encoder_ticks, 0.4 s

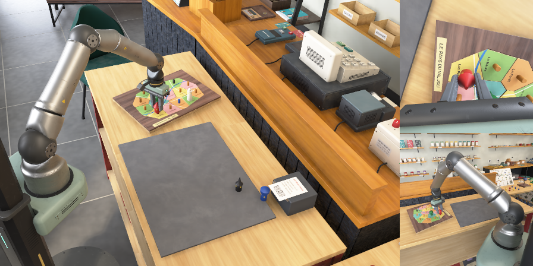R joints -7 47 -17 87 16 50 -11, 623 -50 59, -2 0 -100, 9 100 0, 31. Torso joints 505. Base. Camera -535 -923 1134, 66 37 -65, 50 -87 1
1972,2578,1851,3035,2230,2619,1923,31,505,0,0,2048

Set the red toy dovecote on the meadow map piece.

1965,2594,1840,3037,2249,2605,1909,21,506,0,0,2048
